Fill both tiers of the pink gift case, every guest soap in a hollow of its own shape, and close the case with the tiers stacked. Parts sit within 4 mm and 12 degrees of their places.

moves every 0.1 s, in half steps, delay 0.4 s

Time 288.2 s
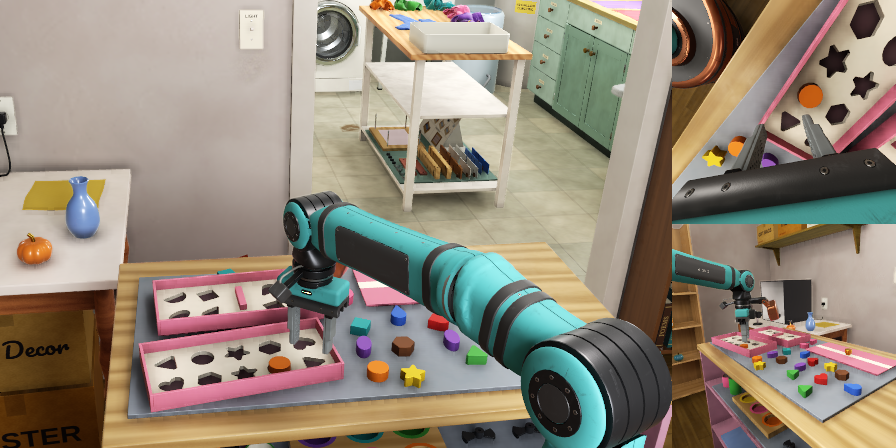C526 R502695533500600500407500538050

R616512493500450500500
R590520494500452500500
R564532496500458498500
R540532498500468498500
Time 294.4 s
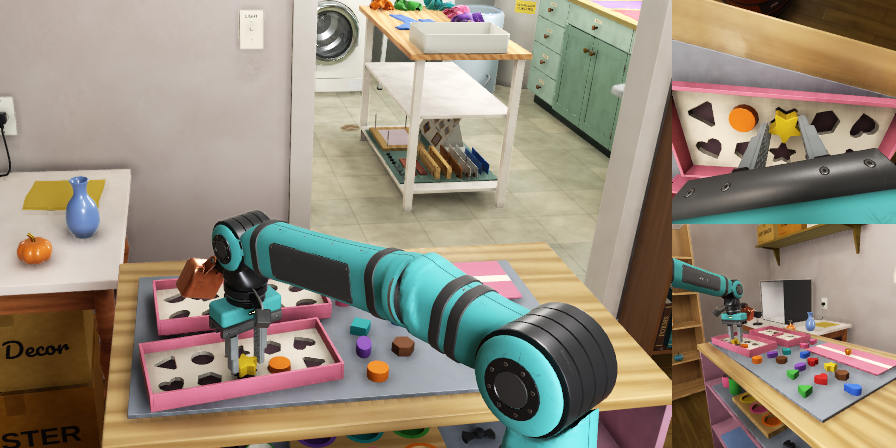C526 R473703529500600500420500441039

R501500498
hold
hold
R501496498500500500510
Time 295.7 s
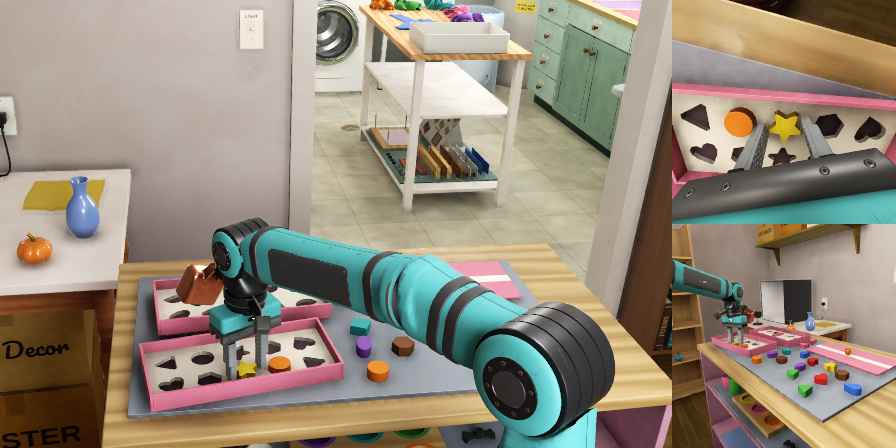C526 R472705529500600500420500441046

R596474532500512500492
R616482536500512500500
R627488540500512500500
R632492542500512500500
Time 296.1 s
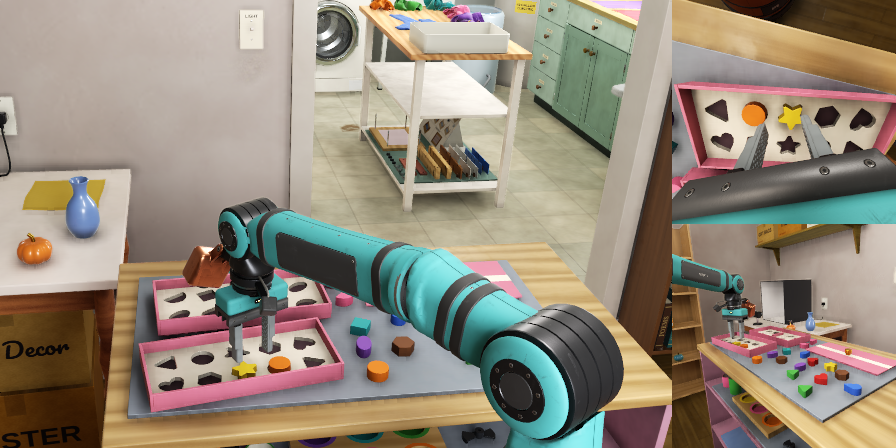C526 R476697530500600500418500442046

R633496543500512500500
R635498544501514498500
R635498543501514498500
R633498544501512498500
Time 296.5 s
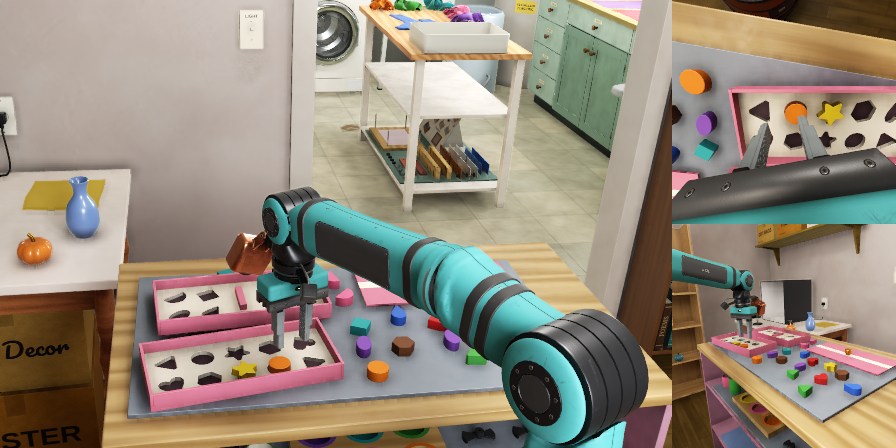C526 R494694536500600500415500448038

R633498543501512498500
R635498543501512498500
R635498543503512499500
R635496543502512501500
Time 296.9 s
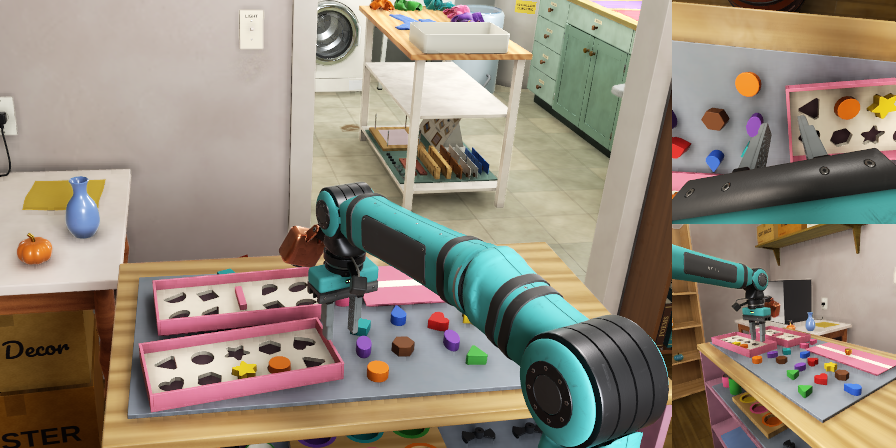C526 R514694543500600500411500454038

R632498543500512500500
R628500541500512500500
R616506539501512498500
R601514533501514498500
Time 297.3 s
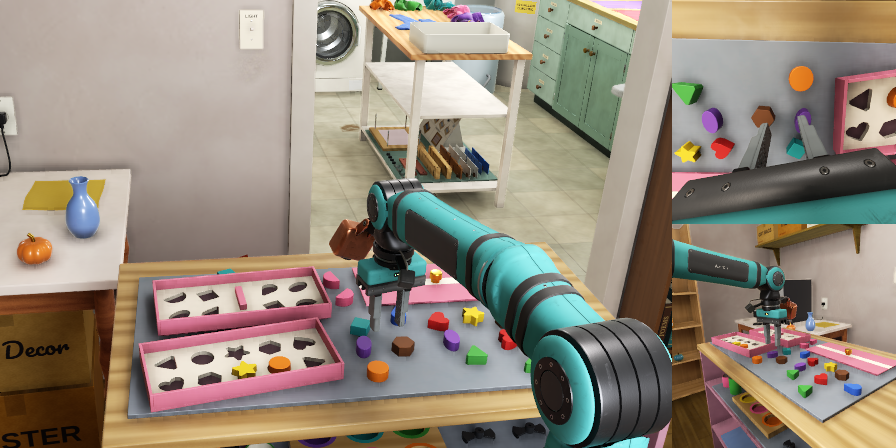C526 R535694550500600500408500460038

R578522524501512498500
R557532518501510498500
R536532512501508498500
hold
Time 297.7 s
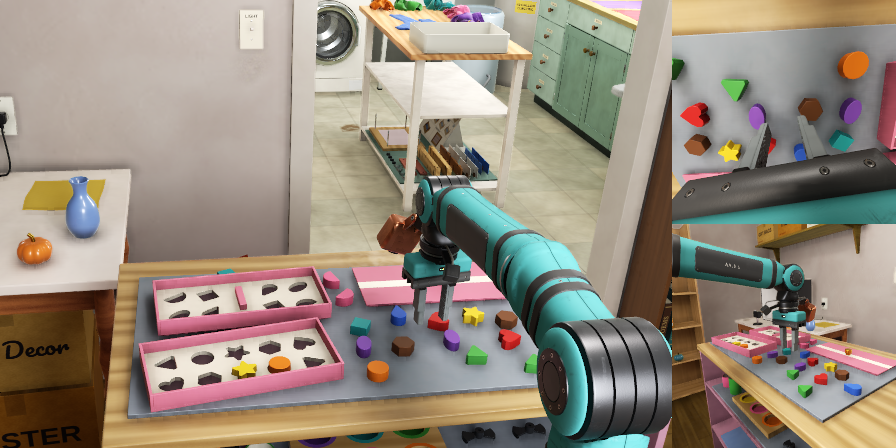C526 R554695557499600500406499466038

hold
hold
hold
hold
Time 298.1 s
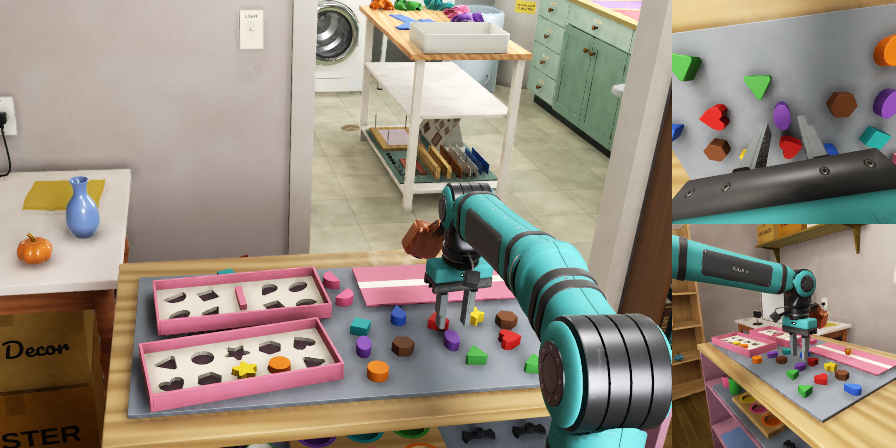C526 R564700560500600500404500472038

hold
R499498498
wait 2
R499516498500498500500
R499530498
R499540498
R501538498
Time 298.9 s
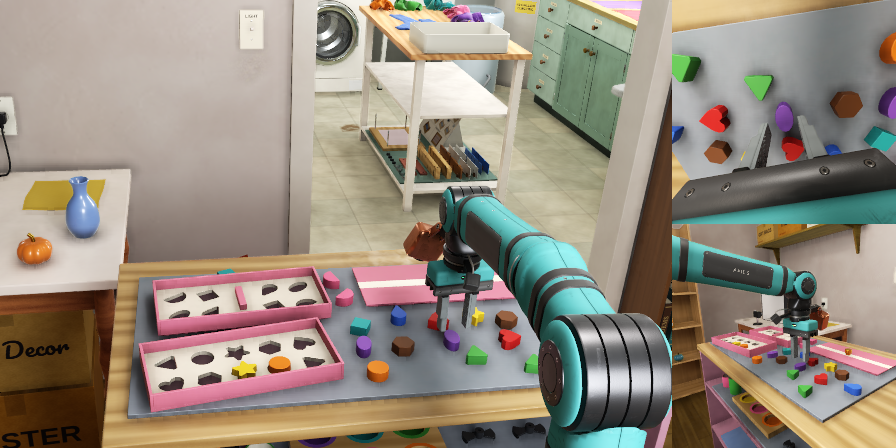C526 R564701560500600500404500473038

R501526498
hold
hold
R501498498500500500483
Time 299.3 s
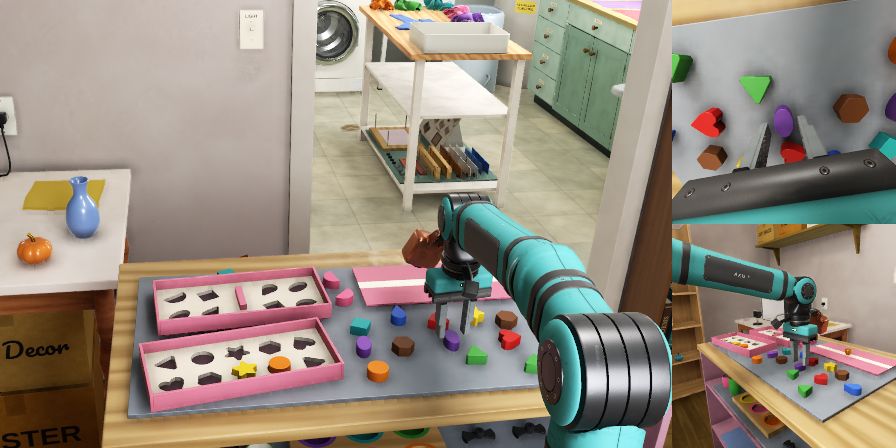C526 R564705560500600500404500472038

R501498498
hold
hold
R501494498500500500491
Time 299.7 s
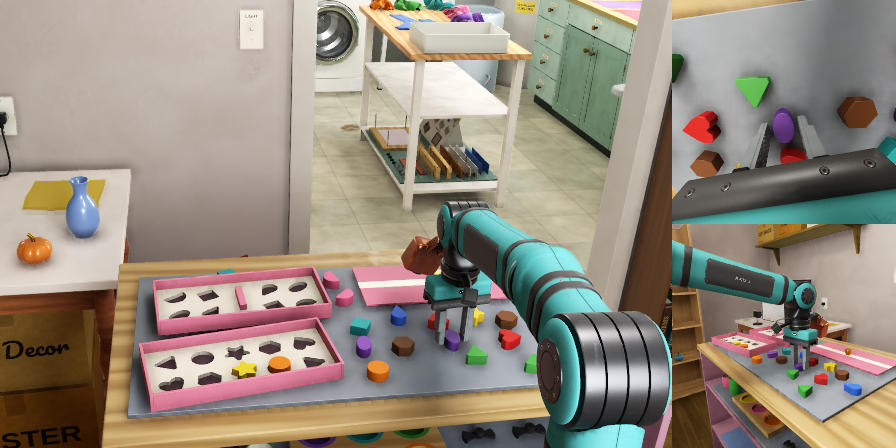C526 R564708560500600500404500472035

R501472498
R498448499
R486428506502508501500
R468422516502516501500
R441432531500526500500
R416448544500530500500
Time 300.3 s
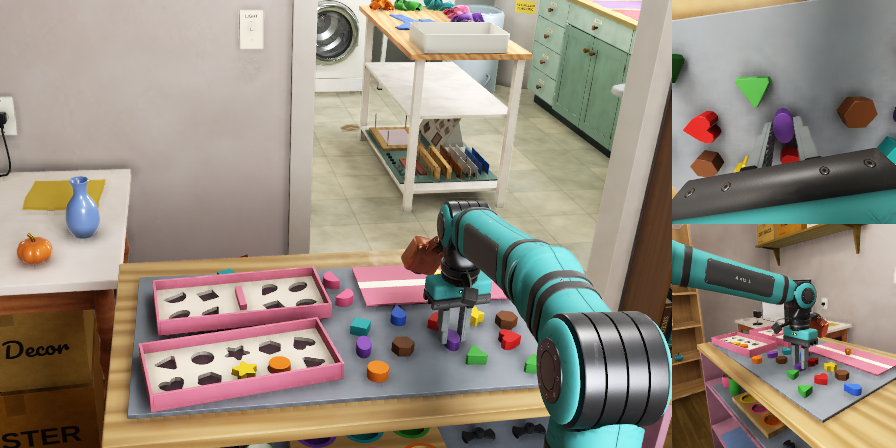C526 R564707560500600500404500472027

R393466558500532500500
R376480567500534500500
R369488571500534502500
R365494573500534502500
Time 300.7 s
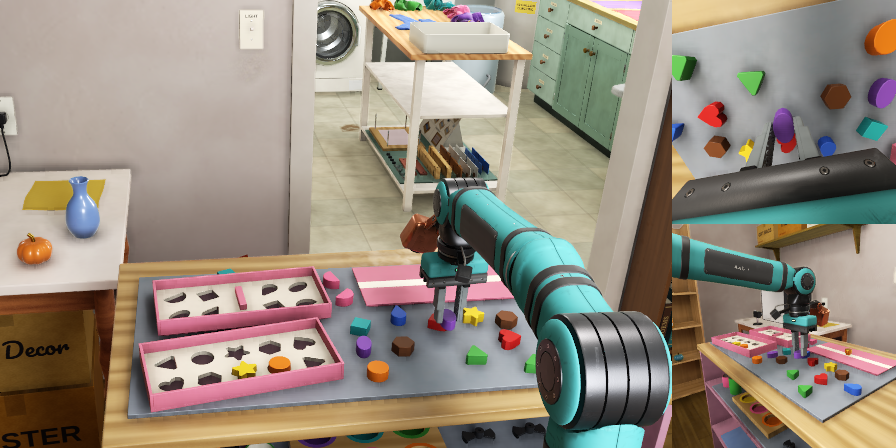C526 R560696562500600500402500478027

R365496573500534502500
R365496573502534500500
R364498574502534500500
R365498572500534500500
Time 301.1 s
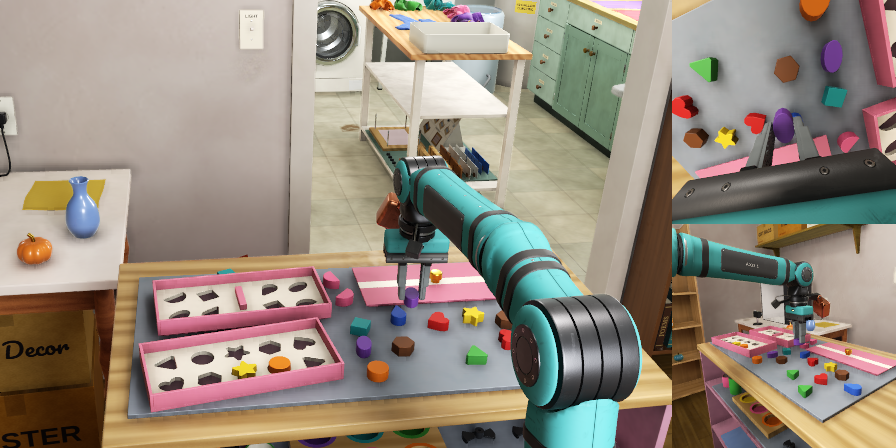C526 R542692572501600500400501496027

R369502570500534502500
R377504567500534502500
R393510559500534502500
R410516550501532502500
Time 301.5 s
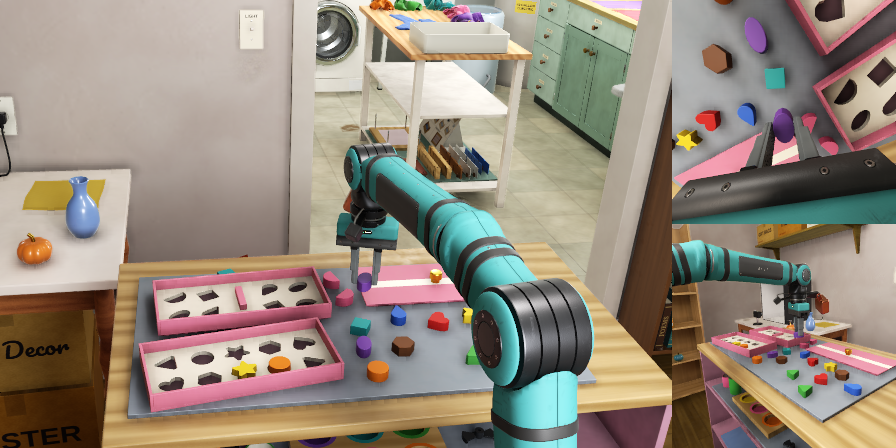C526 R524692583500600500401500513027

R436528535501530502500
R456538524500524500500
R476540511500516500500
R489538505
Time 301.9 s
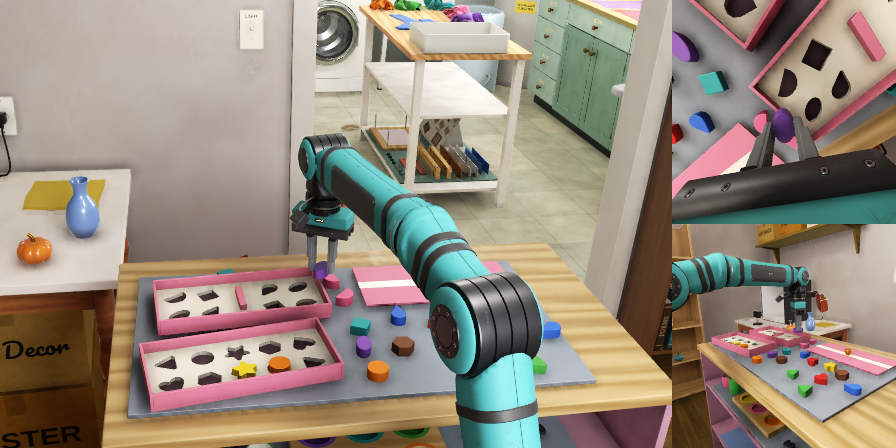C526 R501692595500600500406500533027

R498524501
hold
hold
hold
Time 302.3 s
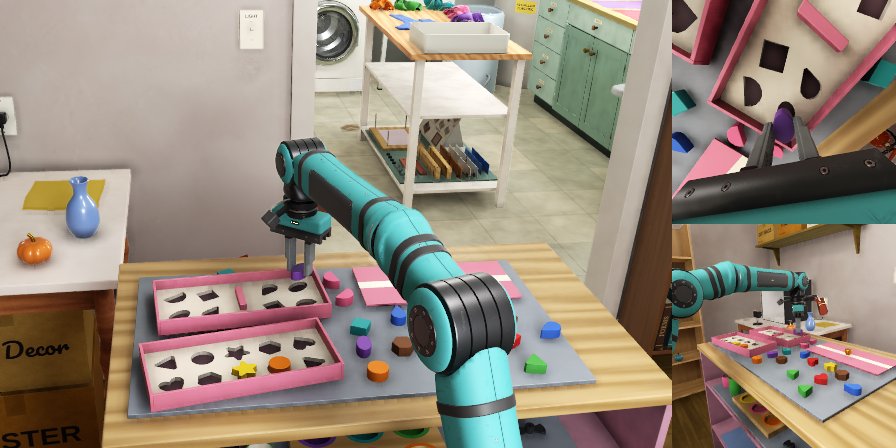C526 R492698600500600500411500546027

hold
hold
hold
R504496498
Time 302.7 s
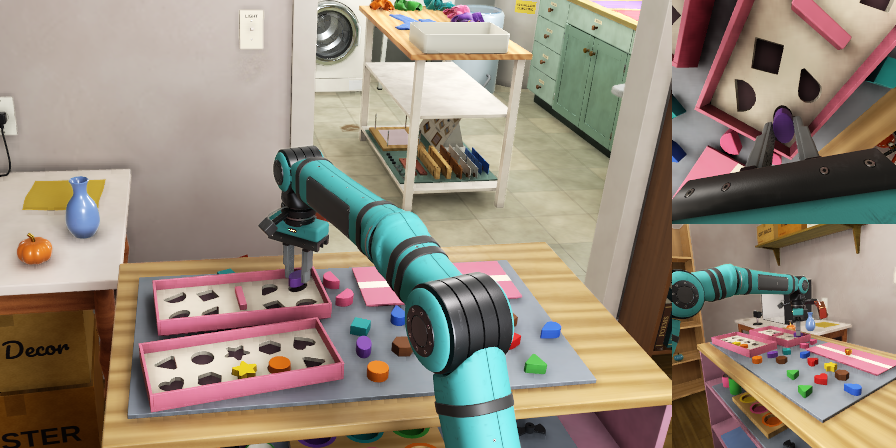C526 R491701601500600500412500547027

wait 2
R504504498
R504512498
R504516498
R502516499
R502510499
R502508499
hold
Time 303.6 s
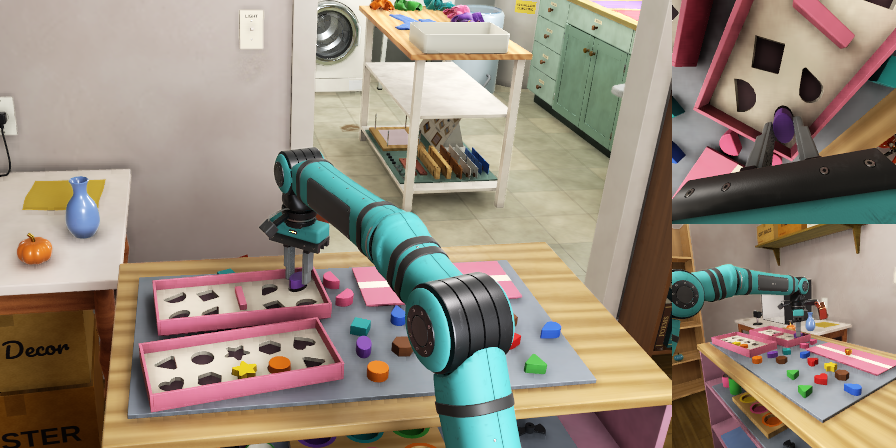C526 R492703601500600500412500547027

hold
hold
hold
R503496496500500500510
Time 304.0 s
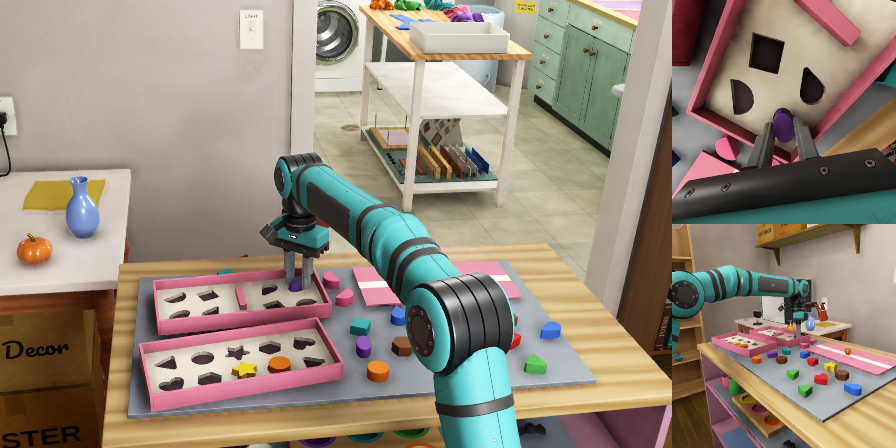C526 R492705601500600500412500547027

R501496497500500500507
hold
hold
R504484498
R504458498
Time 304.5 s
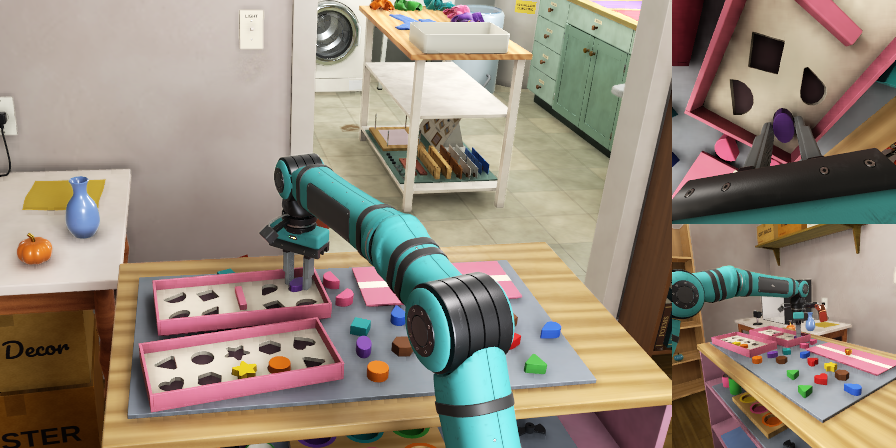C526 R492705601500600500412500547037

R511442494
R522440490
R544454481
R569466472501498502500
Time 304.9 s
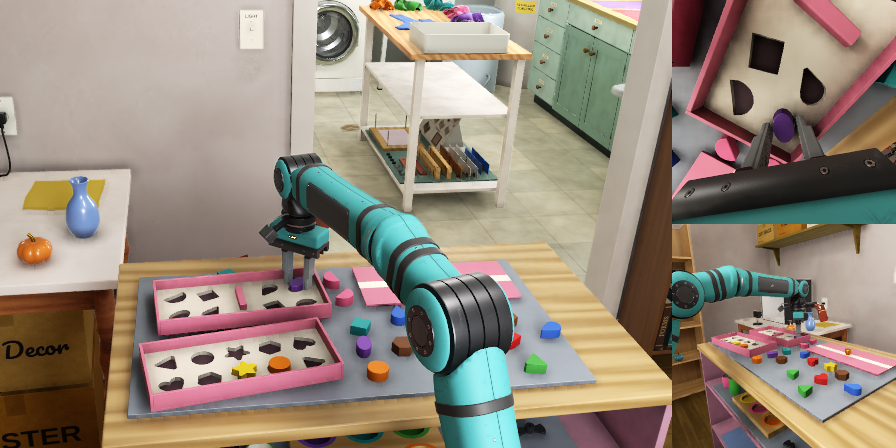C526 R491705601500600500412500547034

R594478463501498502514
R611484457
R623490451500498500500
R627494449
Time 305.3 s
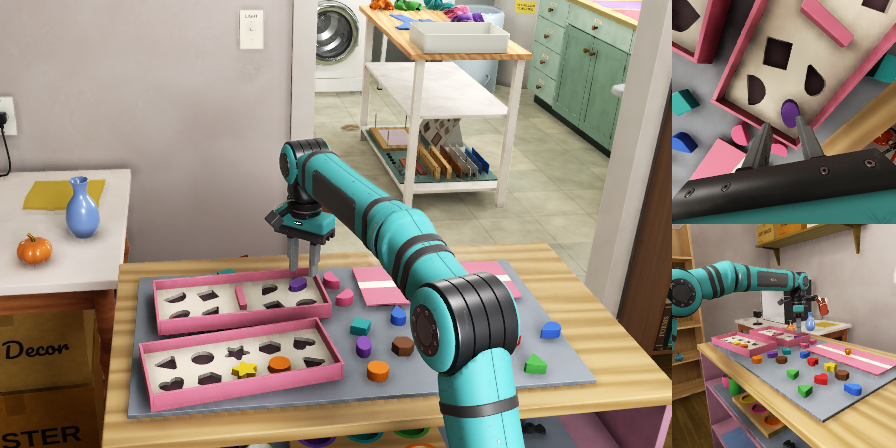C526 R494697600500600500412500547034

R629496448
R629496448
R631498448500498500500
R631496448
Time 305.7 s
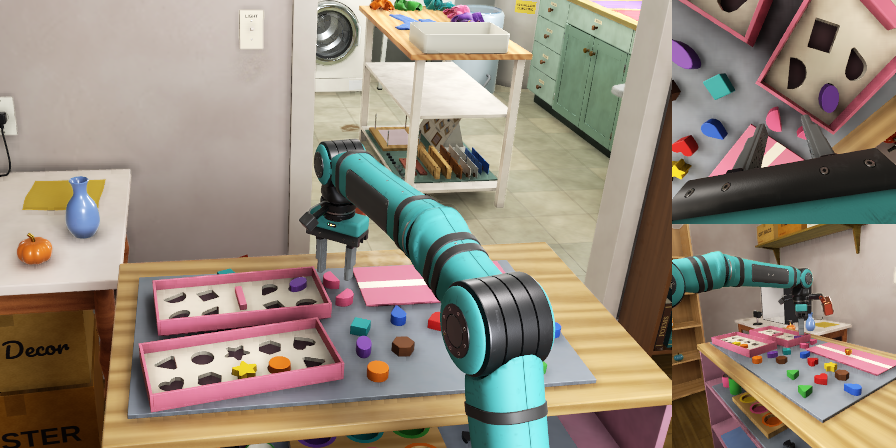C526 R512694593499600500411499546048

R628498447
R623500450501498497500
R611506454
R596512460501496497500
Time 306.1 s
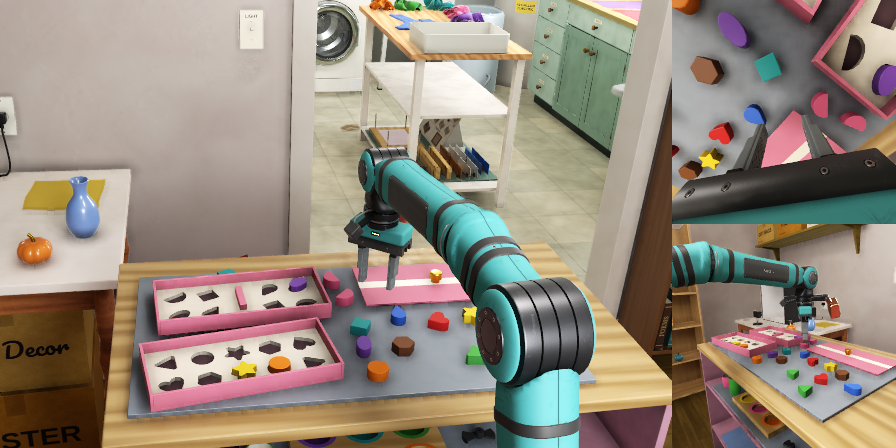C526 R532694585499600500411499546048

R576522469
R554532478
R535534485
hold
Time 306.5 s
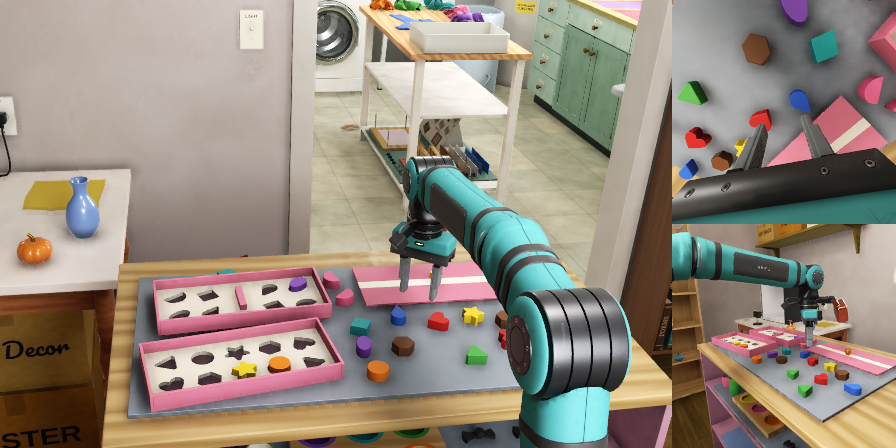C526 R551695578500600500411500545048

hold
hold
hold
hold
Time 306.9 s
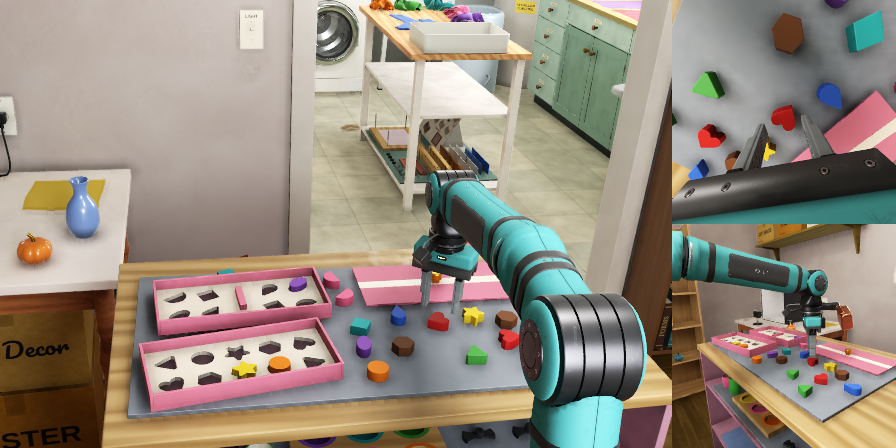C526 R560700574500600500410500544048

hold
R499498498
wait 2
R499516498
R499530498
R499540498
R499536498
R499524498
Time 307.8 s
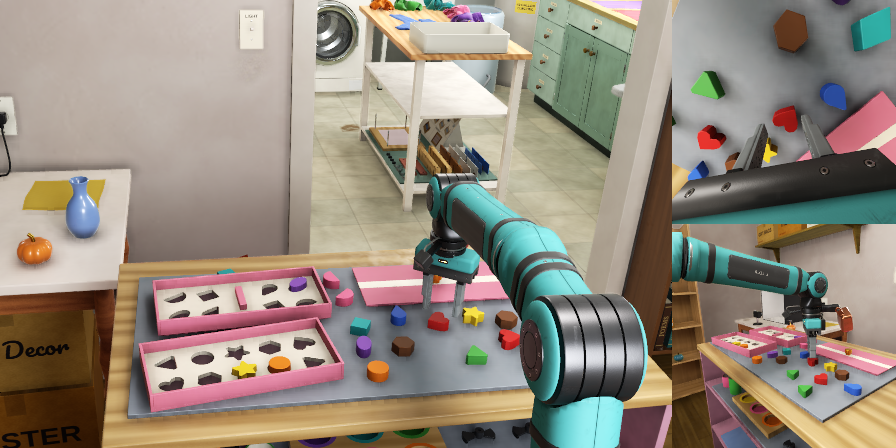C526 R560701574500600500410500544048

hold
hold
R502498499500500500483
hold
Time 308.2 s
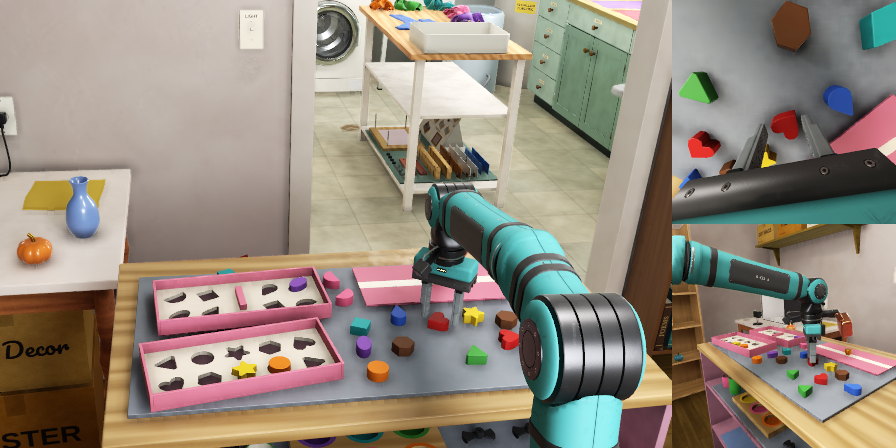C526 R560706574500600500410500544048

hold
hold
R501494497500500500492
R501474497
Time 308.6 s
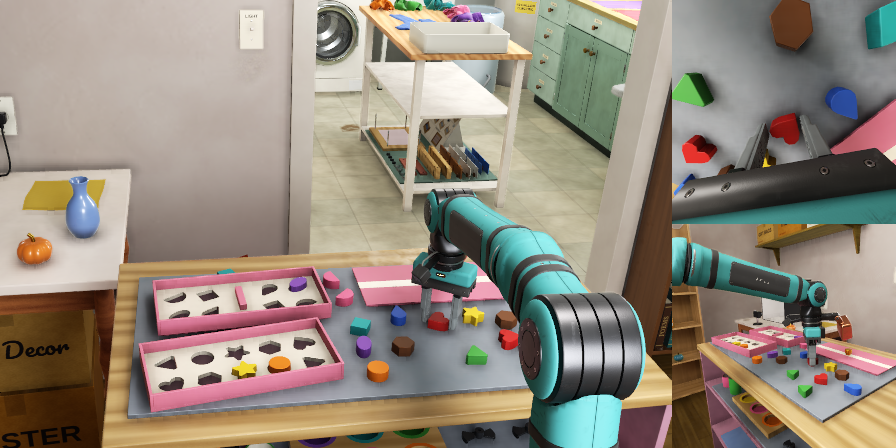C526 R560708574500600500410500544037

R498448496500502500500
R488428494500512500500
R475422490500524500500
R453432483500536500500
R435446476500544500500
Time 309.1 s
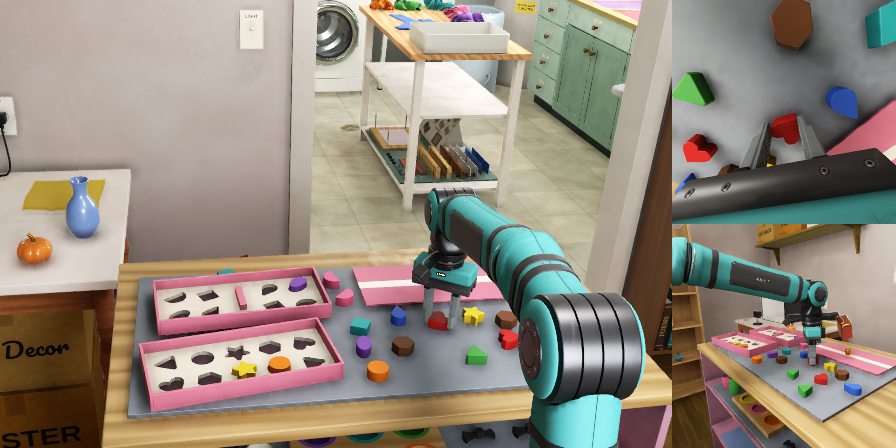C526 R560707574500600500410500544037

R416464470500546500500
R404478467501548502500
R397488465501548502500
R394494461500548503500
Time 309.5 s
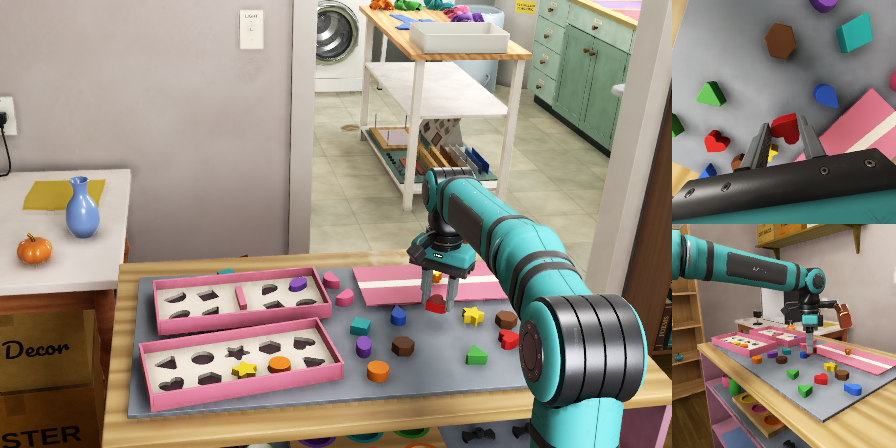C526 R557696573500600500415500552037

R393496461499548501500
R394498461499548502500
R394498462500550500500
R396498463500550500500
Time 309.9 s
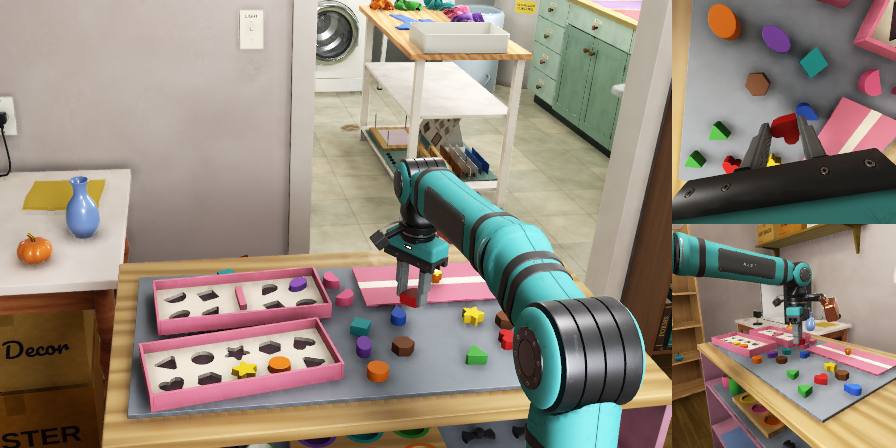C526 R543692569500600501431500573037

R396496462500548500500
R396498464499548502500
R398500464499548502500
R402504466499548502500
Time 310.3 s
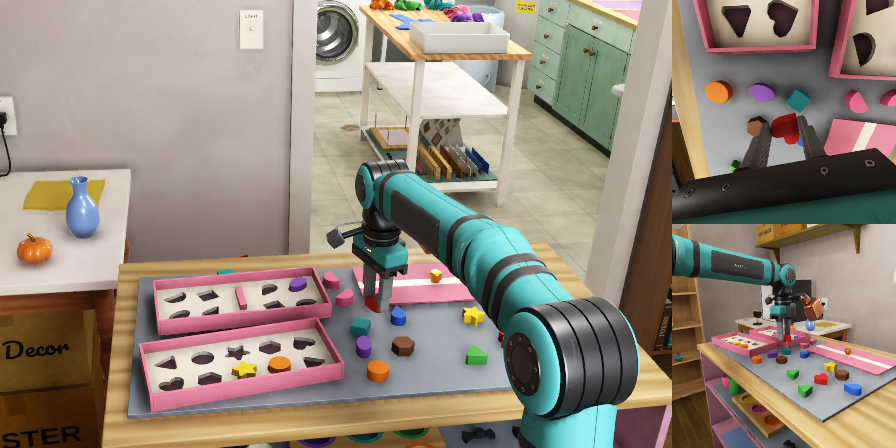C526 R526692563500600500453500588037

R415512470500548502500
R429520474500548502500
R450534481500542502500
R466544485500536502500
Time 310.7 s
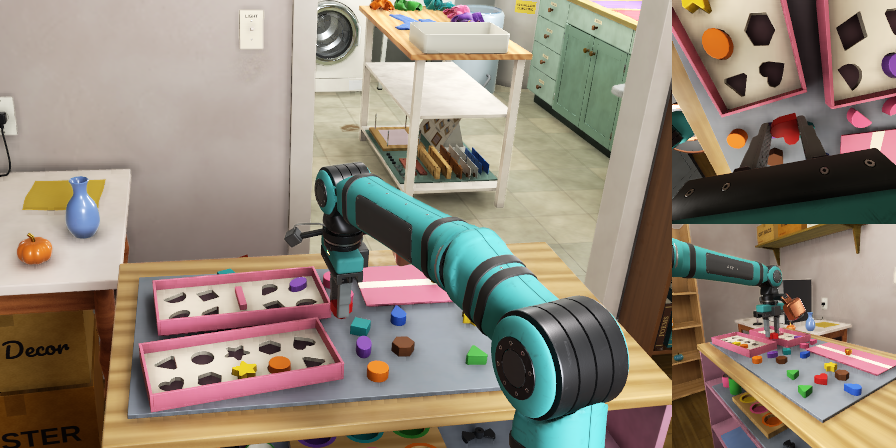C526 R509692557501600500478500598037

R482546491
R494540495500512500500
R500526496
R502512498
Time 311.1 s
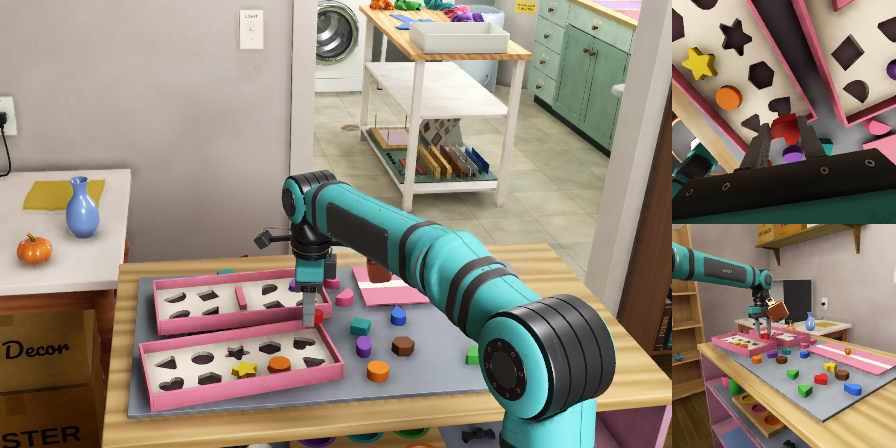C526 R497695553500600500504500600037

hold
hold
hold
R502504498
